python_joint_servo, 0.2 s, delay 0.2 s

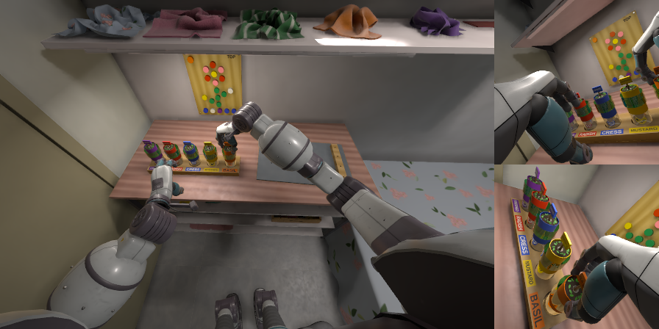R joints 48 24 -44 103 36 -77 13, 680 -3 159, -2 -2 -100, 81 58 -3, 47, tips 22 23 153, 34 91 155, 9 91 154. L joints 1 41 -26 139 -27 -67 71, 514 217 193, 56 0 -83, -80 -26 -54, 80, tips 21 -8 153, 33 -107 154, 9 -108 155. Torso joints 553. Base. Head -8 53. Camera 122 -11 745, 60 -9 -80, -15 -99 0
right.servo_j([0.833, 0.422, -0.763, 1.791, 0.633, -1.342, 0.224])
right.gripper.move(0.047)
right.move_thumb(0.022, 0.023, 0.153)
right.move_index(0.034, 0.091, 0.155)
right.move_middle(0.009, 0.091, 0.154)
left.servo_j([0.020, 0.724, -0.454, 2.430, -0.479, -1.171, 1.233])
left.gripper.move(0.080)
left.move_thumb(0.021, -0.008, 0.153)
left.move_index(0.033, -0.107, 0.154)
left.move_middle(0.009, -0.108, 0.155)
torso.move(0.553)
base.move(0.000, 0.000, 0.000)
head.move(-0.148, 0.921)

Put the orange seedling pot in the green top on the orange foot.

right.servo_j([0.836, 0.422, -0.762, 1.794, 0.636, -1.347, 0.225])
right.gripper.move(0.051)
right.move_thumb(0.022, 0.021, 0.153)
right.move_index(0.034, 0.092, 0.155)
right.move_middle(0.009, 0.094, 0.155)
